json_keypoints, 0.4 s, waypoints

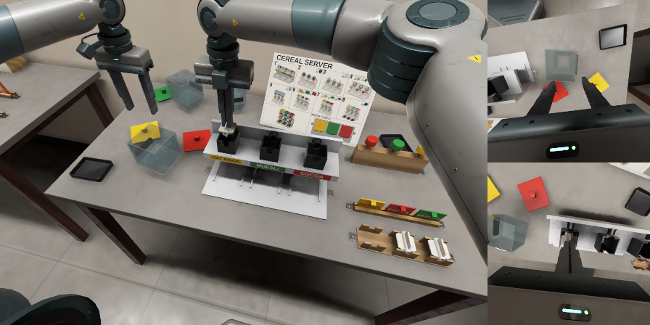R 618 190 233, -1 0 -100, 1 -100 0, 2. L 620 451 233, 0 0 -100, -1 100 0, 66. Base. Camera 132 23 641, 64 16 -75, 24 -97 0
{"right": {"points": [618.4, 189.7, 353.3, 617.5, 201.2, 233.4, 617.8, 178.8, 233.3]}, "left": {"points": [619.8, 451.1, 353.3, 619.4, 494.5, 233.4, 620.3, 408.1, 233.2]}, "base": [0.0, 0.0, 0.000]}

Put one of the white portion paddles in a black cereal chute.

{"right": {"points": [618.7, 190.8, 341.9, 619.0, 200.5, 221.9, 619.2, 180.0, 222.0]}, "left": {"points": [619.9, 451.0, 353.1, 619.5, 494.5, 233.2, 620.5, 408.1, 233.0]}, "base": [0.0, 0.1, 0.000]}
